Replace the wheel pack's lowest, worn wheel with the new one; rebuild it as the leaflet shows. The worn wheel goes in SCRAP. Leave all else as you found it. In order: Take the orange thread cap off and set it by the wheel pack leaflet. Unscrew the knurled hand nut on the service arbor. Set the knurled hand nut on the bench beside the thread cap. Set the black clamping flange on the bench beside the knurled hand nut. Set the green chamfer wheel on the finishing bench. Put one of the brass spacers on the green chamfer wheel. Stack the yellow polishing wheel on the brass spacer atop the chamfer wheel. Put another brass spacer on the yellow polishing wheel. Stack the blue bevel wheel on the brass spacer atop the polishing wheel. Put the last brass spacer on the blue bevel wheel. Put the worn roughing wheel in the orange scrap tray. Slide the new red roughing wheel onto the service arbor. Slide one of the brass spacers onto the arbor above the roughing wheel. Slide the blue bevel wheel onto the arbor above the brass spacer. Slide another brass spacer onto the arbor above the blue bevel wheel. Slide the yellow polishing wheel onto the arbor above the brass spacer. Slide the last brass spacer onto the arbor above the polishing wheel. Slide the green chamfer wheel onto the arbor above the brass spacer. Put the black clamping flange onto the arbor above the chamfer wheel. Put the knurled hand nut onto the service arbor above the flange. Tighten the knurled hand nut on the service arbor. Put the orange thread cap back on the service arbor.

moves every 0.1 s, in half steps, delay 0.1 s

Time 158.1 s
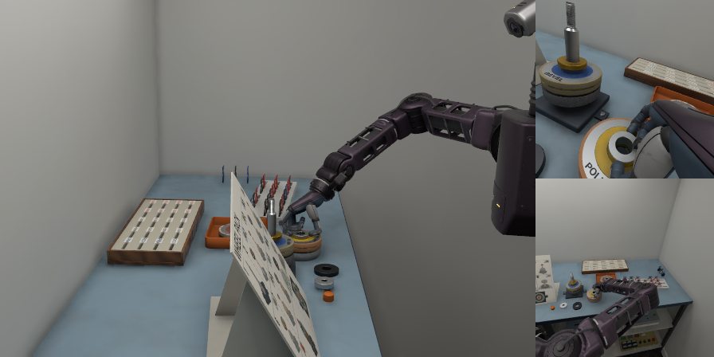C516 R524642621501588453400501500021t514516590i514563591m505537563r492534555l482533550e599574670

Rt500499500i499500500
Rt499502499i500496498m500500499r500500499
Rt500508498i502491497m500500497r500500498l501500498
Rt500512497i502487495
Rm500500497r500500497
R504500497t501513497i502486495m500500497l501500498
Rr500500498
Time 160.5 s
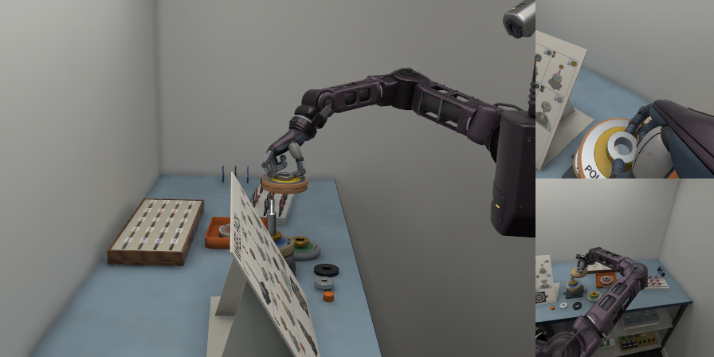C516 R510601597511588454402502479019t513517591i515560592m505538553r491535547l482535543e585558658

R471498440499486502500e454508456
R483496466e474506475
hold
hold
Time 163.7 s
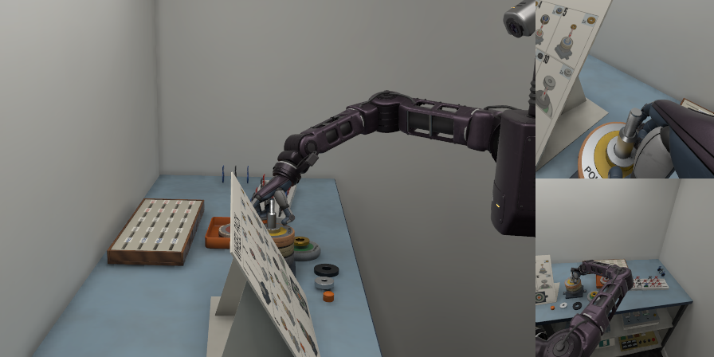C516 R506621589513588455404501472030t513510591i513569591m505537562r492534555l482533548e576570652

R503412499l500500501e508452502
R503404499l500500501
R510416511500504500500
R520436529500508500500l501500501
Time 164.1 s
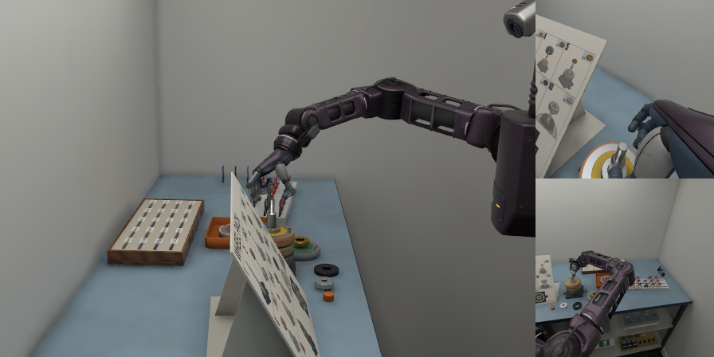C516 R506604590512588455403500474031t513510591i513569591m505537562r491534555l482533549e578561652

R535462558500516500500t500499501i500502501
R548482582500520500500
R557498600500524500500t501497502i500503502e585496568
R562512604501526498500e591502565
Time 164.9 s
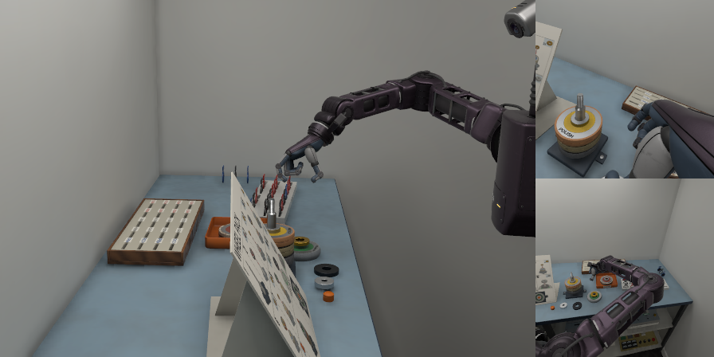C516 R523611620501588453400500499036t513506594i513573595m505537562r491534555l482533550e604562672

R507618510
R502614501
R501596498
R501570498
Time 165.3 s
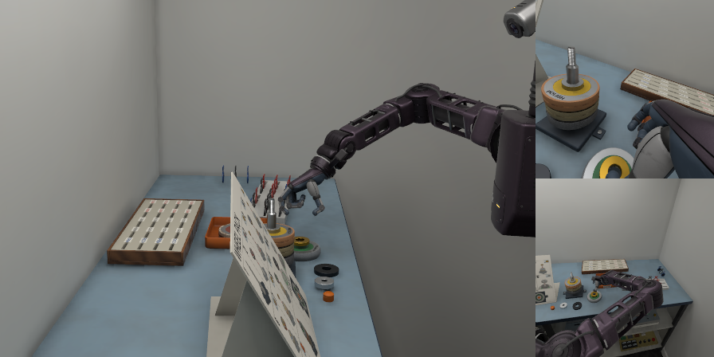C516 R523634621500588453400501500036t513506594i513573595m505537562r491534555l482533550e602570671

R501540498
hold
hold
hold
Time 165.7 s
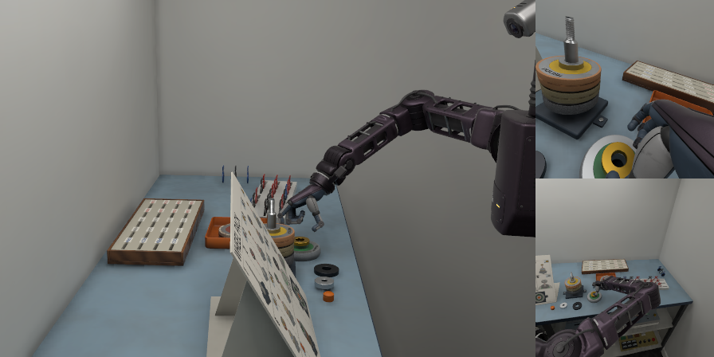C516 R523638621500588453400501501036t513506594i513573595m505537562r491534555l482533550e601572671

R502508496
R502518496
R502530496
R501534498
R501530498
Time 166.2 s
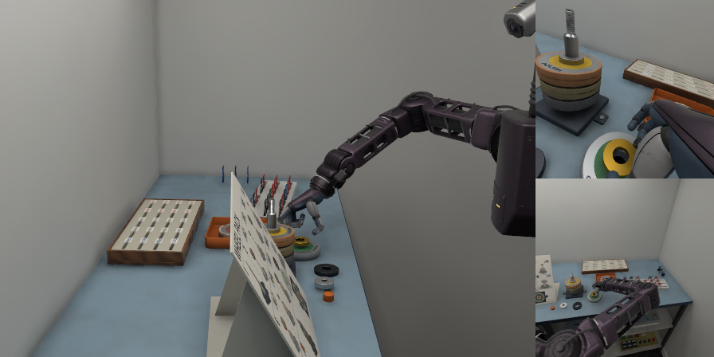C516 R523642621500588453400501501036t513506594i513573595m505537562r491534555l482533550e599575670

R502520496t500503498i500495497
R501510498t500505497
R501504498i500495497
R501502498t500504498i500497499
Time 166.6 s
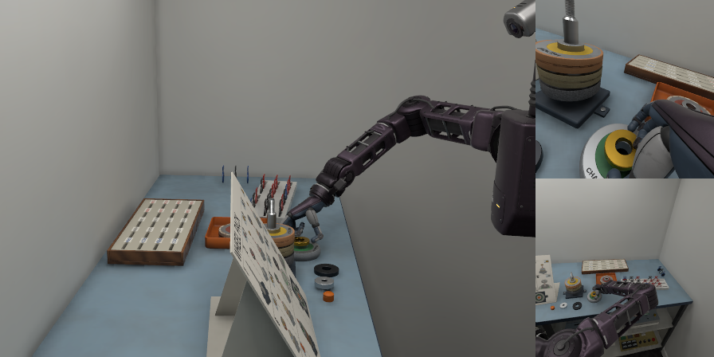C516 R523645621500588453400501501030t513510592i513568592m505537562r491534555l482533550e599576670

Rt501505499i501495500
Rt501506499i501495500
Rt501503500i500501500
Rt500502500i500497499
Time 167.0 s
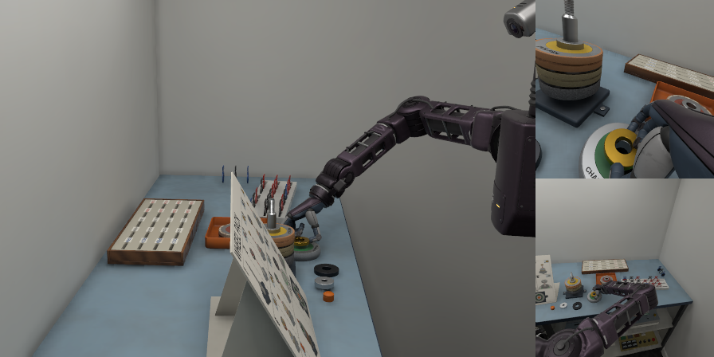C516 R523646621500588453400501501025t513514591i514565592m505537562r491534555l482533550e599576670

Rt500505499i501493498m500500497r500500498l500500498
Rt500508498i501490497
Rr500500497
Rt501509498i501491498m500500497l501500498
R502490496r500500498
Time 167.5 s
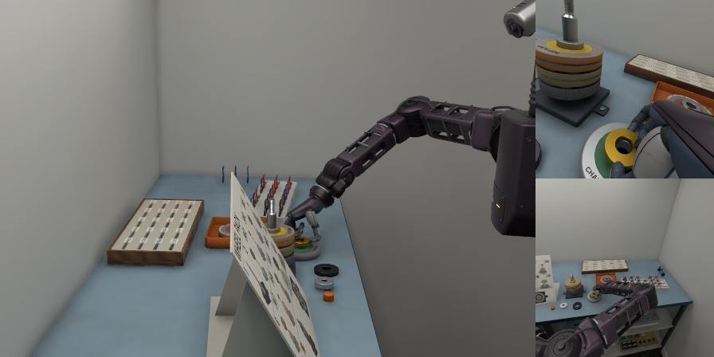C516 R523646621500588453400501501024t513514590i513564591m505537559r492534553l482533548e599576670

R502478496m500500497r500500498l501500498
R501452498m500500497r500500498l500500498
R501426498e516464508
R502400496m500500498r500500498l500500498e519450507
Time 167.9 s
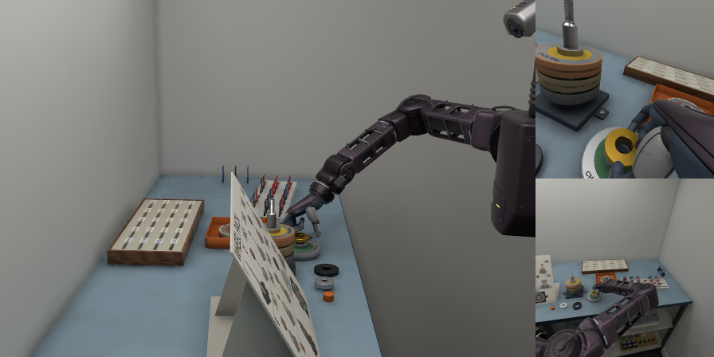C516 R523640621500588453400501501024t513514590i513565591m505537555r492534551l483533545e601573671

R502386496
R500382491501498498500m500501498r500501498l500501499
R495380482500496500500
R482398463500490500500
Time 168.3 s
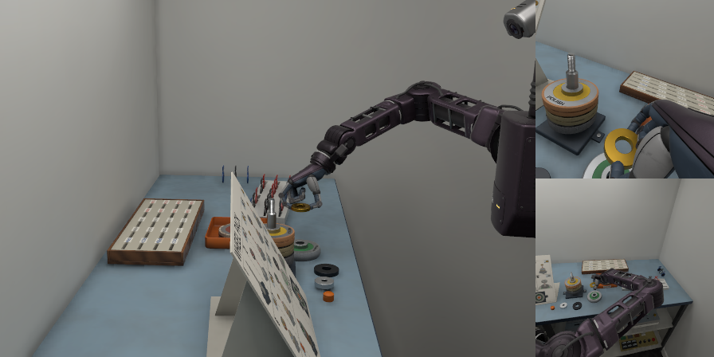C516 R523619621501588453400501500024t513515590i513565591m505538553r492534549l482534544e604564672

R469420439500484500500
R456450415501480498500e430472456
R447478400500476500500t500508498r500501499l500501499e417486446
R446498398500476500500e414498438
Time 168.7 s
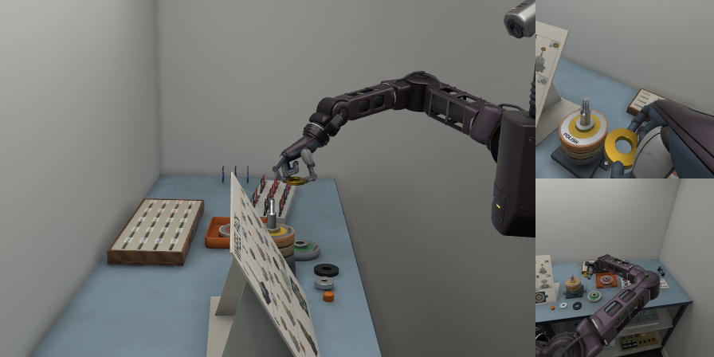C516 R517605609506588454401501490024t513515590i513565591m505538553r492535548l482534544e592559664

R449506401500476500500e420510436
R457504418500480500500e436514444
R469504439499486502500e454510456
R484502464499492502500e474508475
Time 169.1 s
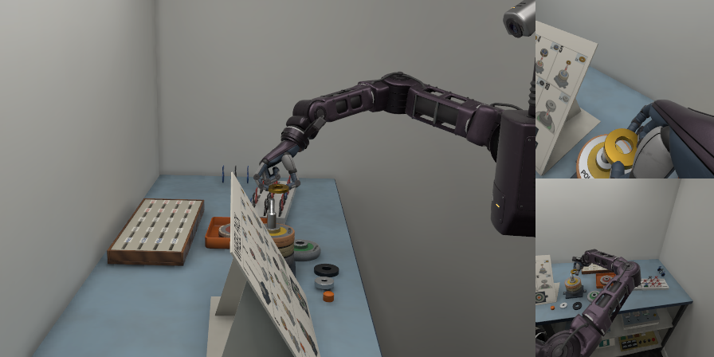C516 R507606590514588455404502474024t513515590i513565591m505538553r492535547l482535543e579561653

hold
R501498494
hold
hold
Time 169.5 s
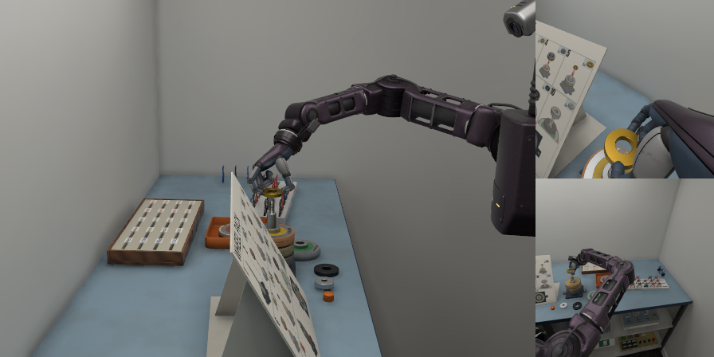C516 R506606589514588455404501472024t513515590i513565591m505538553r492535547l482535543e578561652

hold
R503510499
R502520501
R502534501
R501540498
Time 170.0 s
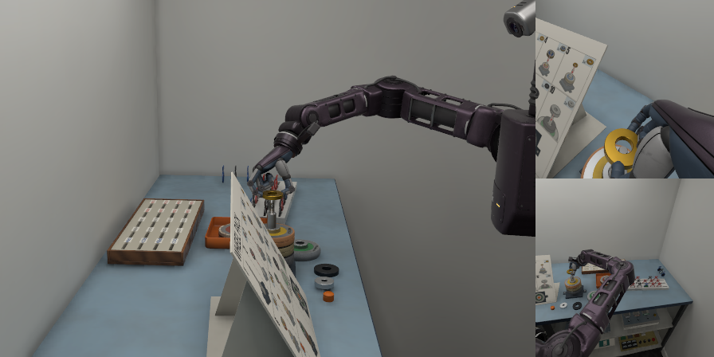C516 R506610589514588455404501472024t513515590i513565591m505538553r492535547l482535543e578563652

R504544497
R502544496
R503544499
R501544498
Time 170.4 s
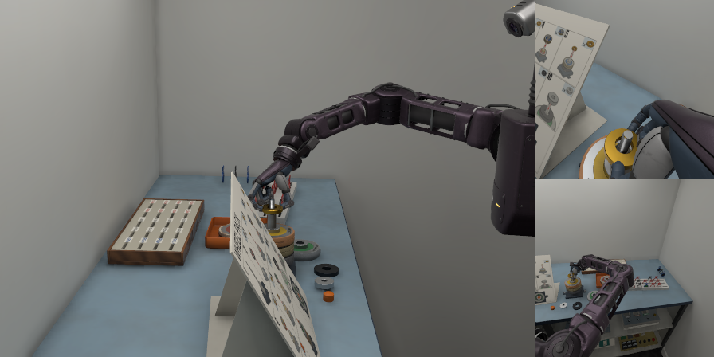C516 R506618589514588455404501472024t513515590i513565591m505538553r492535547l482535543e577568652

R501534498
R502524496t500506499i501493498
R504512497t500502500i500497500
Rt500499500i500501500
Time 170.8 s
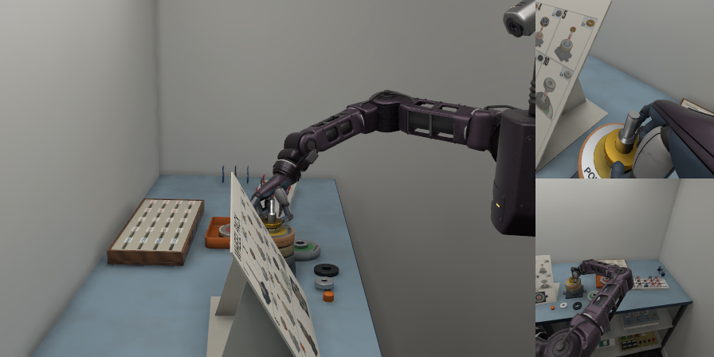C516 R506624589514588455404501472024t513514591i513565592m505538553r492535547l482535543e576571652

Rt499497500i500503500
Rt499495501i499505500
Rt500492504i500507504m500499504r500498502l500499503
Rt500495503m500500505r500499505
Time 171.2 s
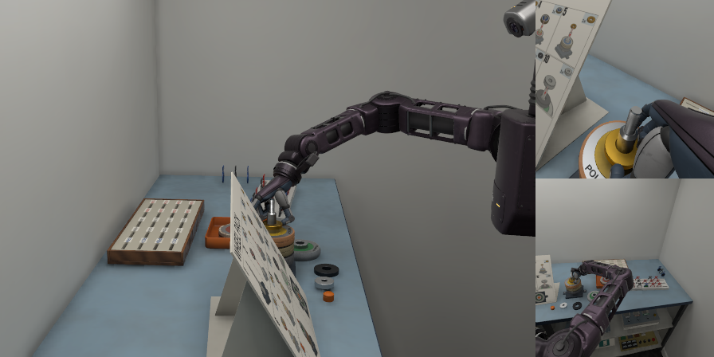C516 R506625589514588455404501473031t512510591i513569592m505538553r492535547l482535543e576571652

Ri500502502m500500505r500499505l500498505
Rm500500505l500500503
Rm500499504r500500502l500500502
R501492498m500499503r500500502l500500501
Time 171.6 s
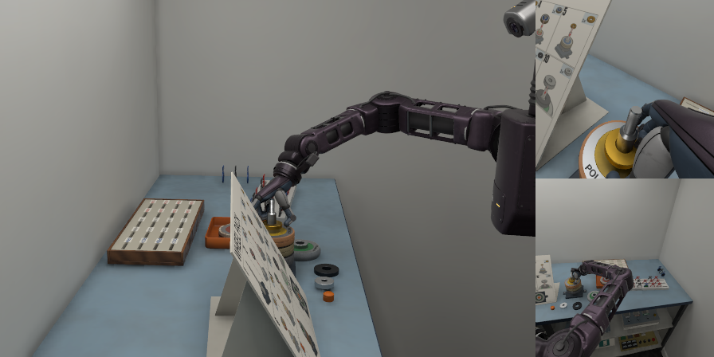C516 R506624589514588455404501473036t512506594i513573595m505537560r492534553l482533548e576571652

R501476498l500500501e502484501
R501452498m500500501r500500502l501499502e505472503
R502428496e506460501
R504412497e510456502
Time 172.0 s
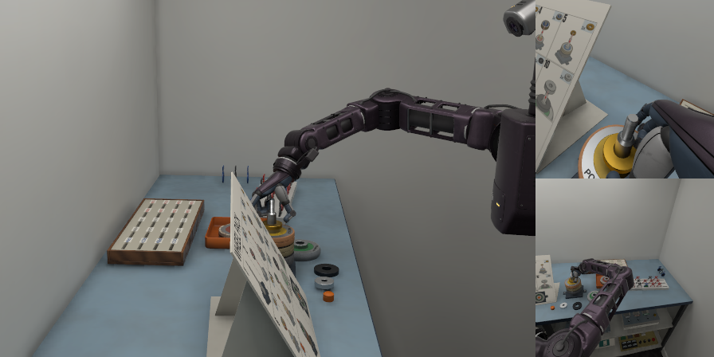C516 R506619589514588455404501473036t512506594i513573595m505536562r492534555l482533549e577567652

R505406503e512454503
R514422518500504500500t500502501i500498500
R525446540500510500500t501505500i501494499m500500499r500500499l500500499
R539472567500518500500t501502498i500498498m500500501r499500500l500501500
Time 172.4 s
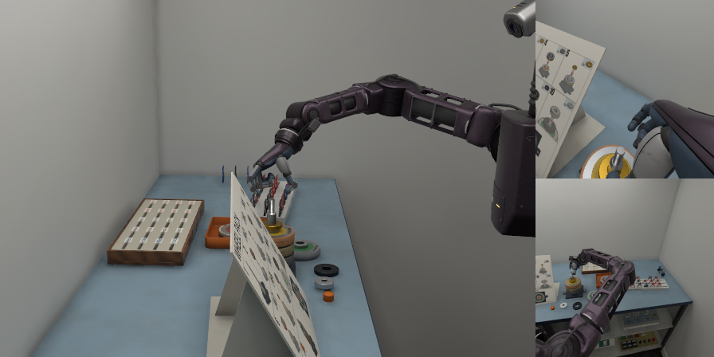C516 R508602592512588455403501475033t512508594i513570595m505537562r492534555l482533550e581559655

R551486590500524500500t500502500i500498500m500500499
R559502600500526500500t500498498i500500497m500500501r500500501l500500501
R561518601500524500500t500500499i500500499e590508562
R553544589501522498500t500503498i500498499m500500499r500500499l500500499
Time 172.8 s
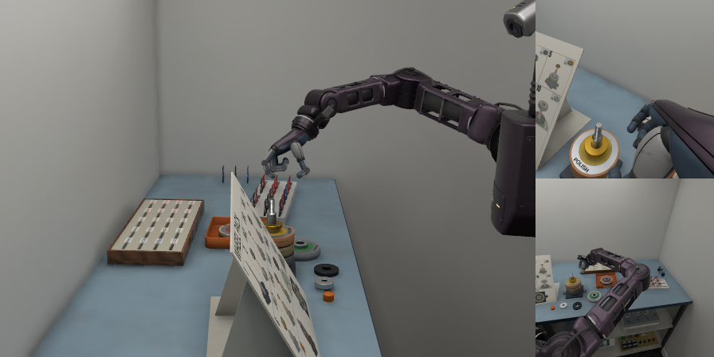C516 R516601608505588453401500489031t513509593i513568592m505537562r491534556l482533550e597559667

R540572570501518498500t500501499i500501500m500501500r500500499l500500499
R526598543501512498500t500503499i500497499m500500499r500500499
R513614519t501506499i501494498m500500497r500500497l501500498
R505618504t500500499i500499499m500500501r500500501l500500501e486536498
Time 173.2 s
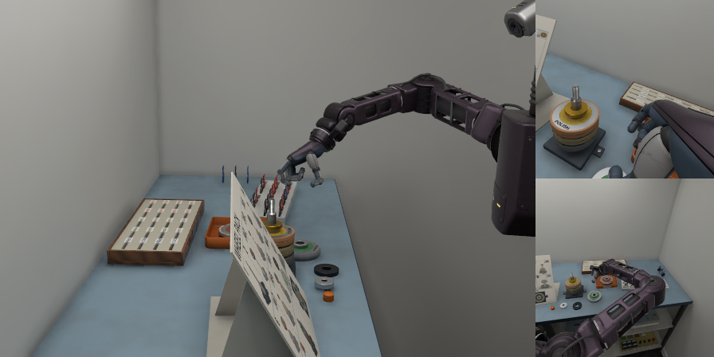C516 R523619621501588453400501501026t513513591i513565591m505537561r492534554l482533549e604566672

R501616498i500502500l500500501
R501596498m500500502r500500502
R501570498
R501540498
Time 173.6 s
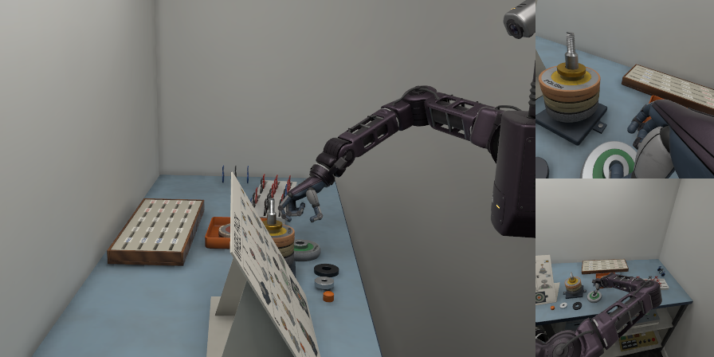C516 R523637621501588453400501500028t513511591i513567591m505537562r492534556l482533550e600572671

hold
hold
hold
R502508496
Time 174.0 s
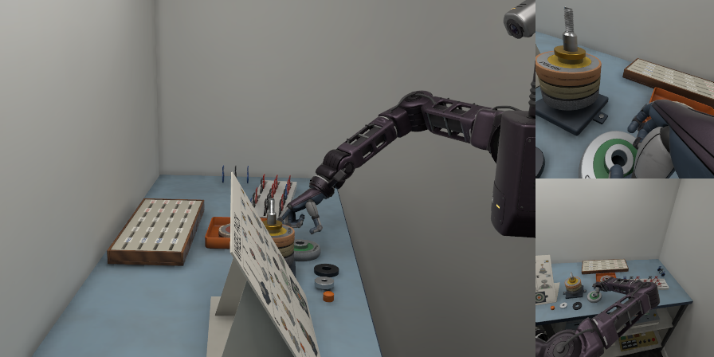C516 R523640621501588453400501500028t513511591i513567591m505537562r492534556l482533550e600573670

R502518496
R502530496
R502532496
R502530496
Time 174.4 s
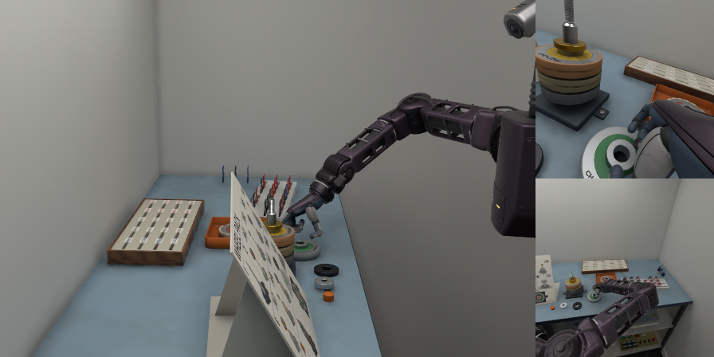C516 R523645621501588453400501500028t513511591i513567591m505537562r492534556l482533550e598575670

R501520498t500504500i500495500
R501512498t501505500
Ri501495500
Rt500503500i500495500
